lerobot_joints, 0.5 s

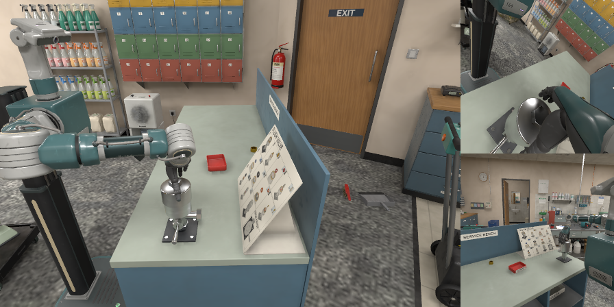R joints 112 53 -116 78 141 -85 -90, 523 -237 184, -1 -2 -100, -33 94 -1, 96, tips 15 -17 120, 21 111 121, 4 111 122, -12 111 119, -28 107 100. Torso joints 691. Base. Camera 701 -906 648, -1 89 -46, 100 0 -1
{"j1.pos": 112.0, "j2.pos": 52.8, "j3.pos": -116.0, "j4.pos": 78.4, "j5.pos": 140.8, "j6.pos": -84.9, "j7.pos": -90.3, "grip.pos": 100, "thumb_x.pos": 15.2, "thumb_y.pos": -17.0, "thumb_z.pos": 120.2, "index_x.pos": 20.9, "index_y.pos": 110.7, "index_z.pos": 121.0, "middle_x.pos": 4.4, "middle_y.pos": 111.4, "middle_z.pos": 122.3, "ring_x.pos": -12.1, "ring_y.pos": 111.3, "ring_z.pos": 118.8, "little_x.pos": -28.1, "little_y.pos": 107.2, "little_z.pos": 100.3, "t1.pos": 691.3, "forward.pos": 0.0, "left.pos": 0.0, "turn_left.pos": 0.0}

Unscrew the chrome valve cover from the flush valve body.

{"j1.pos": 127.4, "j2.pos": 66.4, "j3.pos": -128.7, "j4.pos": 103.3, "j5.pos": 119.4, "j6.pos": -49.8, "j7.pos": -28.2, "grip.pos": 100, "thumb_x.pos": 15.2, "thumb_y.pos": -17.0, "thumb_z.pos": 120.1, "index_x.pos": 20.7, "index_y.pos": 111.6, "index_z.pos": 120.8, "middle_x.pos": 4.4, "middle_y.pos": 111.5, "middle_z.pos": 122.2, "ring_x.pos": -12.1, "ring_y.pos": 111.5, "ring_z.pos": 118.8, "little_x.pos": -27.8, "little_y.pos": 109.1, "little_z.pos": 98.6, "t1.pos": 692.5, "forward.pos": 0.0, "left.pos": 0.0, "turn_left.pos": 0.0}
